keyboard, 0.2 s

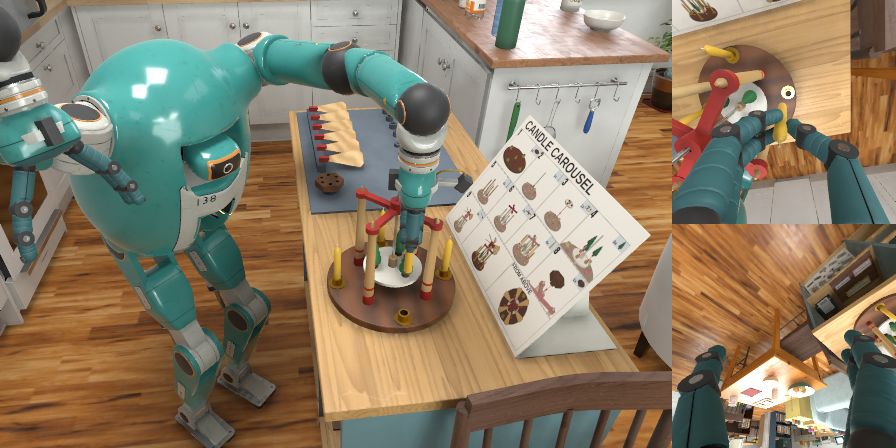R -320 389 529, 28 94 -20, 58 0 82, 126, tips 0 -75 146, 12 74 147, -12 74 147. L 128 529 667, 2 100 2, -14 2 -99, 2, tips 0 10 145, 12 -9 146, -12 -10 146. Base. Camera 728, 0 60 80, 100 -1 0

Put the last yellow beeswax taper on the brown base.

L> d1 f42 s8 x2
